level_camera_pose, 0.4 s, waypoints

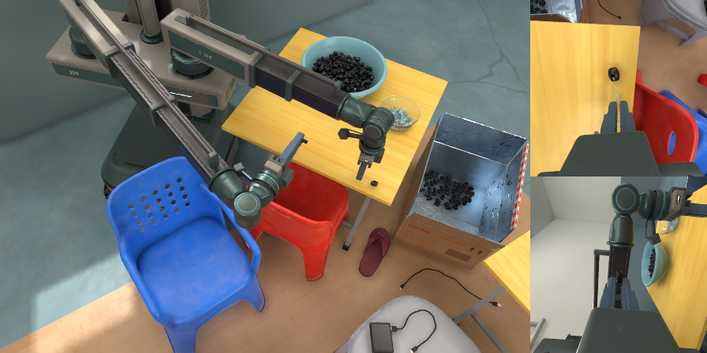R 99 871 684, 52 0 85, 1 100 0, 8. L 305 1110 738, 0 100 0, -36 0 -93, 4. Camera 1693, 1 84 55, 100 -2 0
R525718421552500585501600500008 L576777435500600500464500407004

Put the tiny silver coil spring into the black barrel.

R525717421552500585500600500000 L576777435500600500464500407006
